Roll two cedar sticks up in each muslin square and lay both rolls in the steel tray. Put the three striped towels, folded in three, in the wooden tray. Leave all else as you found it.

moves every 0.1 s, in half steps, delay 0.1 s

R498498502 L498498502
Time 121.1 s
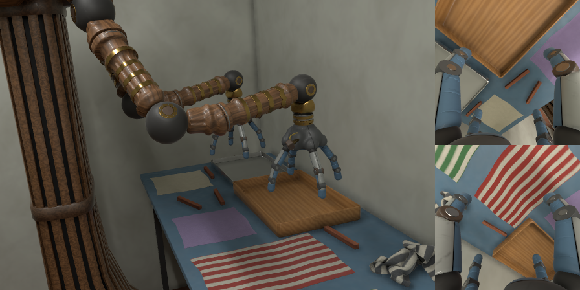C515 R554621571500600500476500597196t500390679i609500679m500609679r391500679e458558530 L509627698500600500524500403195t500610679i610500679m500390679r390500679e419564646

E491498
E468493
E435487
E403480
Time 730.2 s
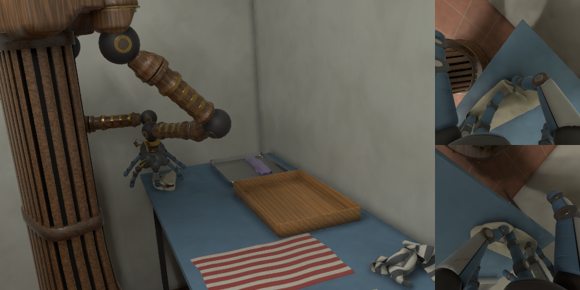C515 R413673744494594534482466592000t500489682i616500677m501506682r384500677e489588647 L407675779500600500481500598033t500527679i646500657m500474678r355500658e304595763

hold
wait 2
Lt500497500m500502500
Lt500495500m500504500
Lt500495500
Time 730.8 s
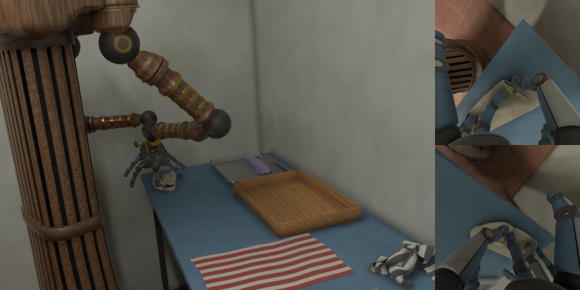C515 R413673744494594534482466592000t500489682i616500677m501506682r384500677e489588647 L406675779500600500481500598029t500524679i646500657m500475679r355500658e304595763

Lt500495500m500504500
Lt500495500m500504500
Lt500495500m500504500
Lt500495500m500505500
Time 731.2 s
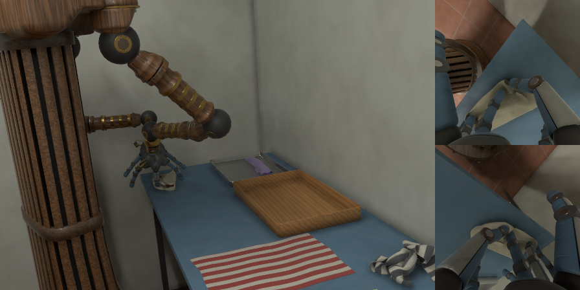C515 R413673744494594534482466592000t500489682i616500677m501506682r384500677e489588647 L406675779500600500481500598018t500518679i646500657m500480679r355500658e304595763

Lt500495500m500505500
Lt500495500m500505500
Lt500495500m500505500
Lt500495500m500505500
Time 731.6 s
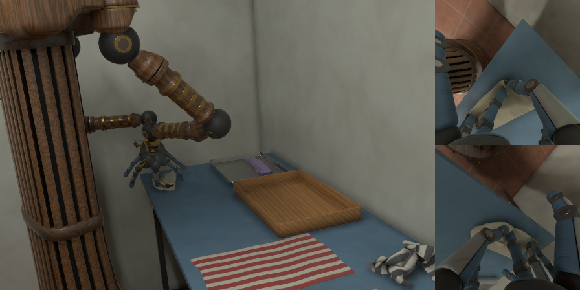C515 R413673744494594534482466592000t500489682i616500677m501506682r384500677e489588647 L406675779500600500481500598006t500511679i646500657m500486679r355500658e304595763

Lt500494500m500505500
Lt500494500m500506500
Lt500493500m500506499
Lm500509500
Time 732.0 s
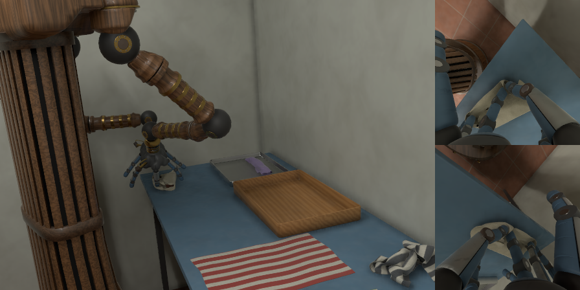C515 R413673744494594534482466592000t500489682i616500677m501506682r384500677e489588647 L406675779500600500481500598000t500507681i646500657m500488681r355500658e304595763

Lt500492497m500512497
Lt500483491i495500504m500522486r502500502
Lt500474486i492500506m500532476r506500505
Lt500471483i492500506m500536472r510500508
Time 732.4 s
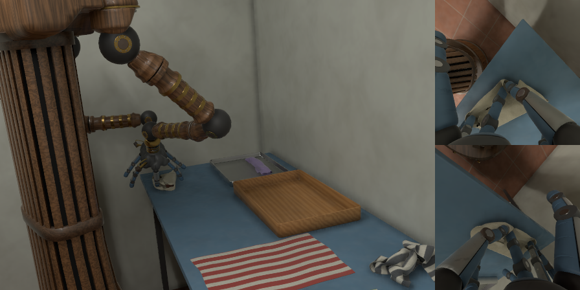C515 R413673744494594534482466592000t500489682i616500677m501506682r384500677e489588647 L406675779500600500481500598000t500505682i641500661m500487683r357500661e304595763

Li492500506m500537473r509500507
Li492500505m500538473r508500506
Lt500475485i492500505r508500505
Li492500505r508500505
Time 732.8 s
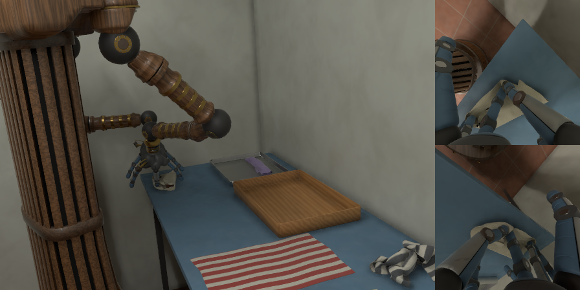C515 R413673744494594534482466592000t500489682i616500677m501506682r384500677e489588647 L407675779500600500481500598000t500504681i631500668m500486683r368500669e304595763

Li494500504r507500504
Li494500504r507500504
Li494500504r507500503
Li493500504r506500503
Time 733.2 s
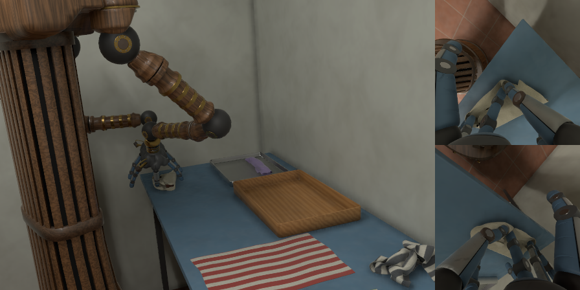C515 R413673744494594534482466592000t500489682i616500677m501506682r384500677e489588647 L407675779500600500481500598000t500504681i623500673m500486683r379500675e304595763

Li493500504r505500502
Li494500503r505500502
hold
hold
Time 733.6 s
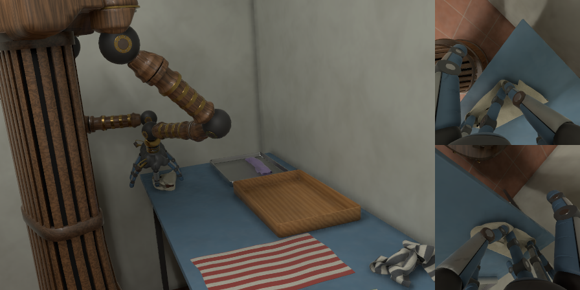C515 R413673744494594534482466592000t500489682i616500677m501506682r384500677e489588647 L406675779500600500481500598000t500504681i616500677m500486683r384500677e304595763

hold
R501496496 L500496497
R503494497 L501492498
R504492498 L504488498
R505490497 L506484499
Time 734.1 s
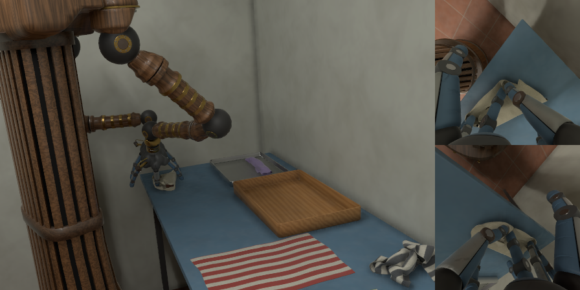C515 R413672744494594534482466592000t500489682i616500677m501506682r384500677e490588647 L407674779500600500481500598000t500504681i616500677m500486683r384500677e304595764

R505490497 L507484501e510504500
R505490497 L506484499
R505490497 L507484498
R505490497 L507484498
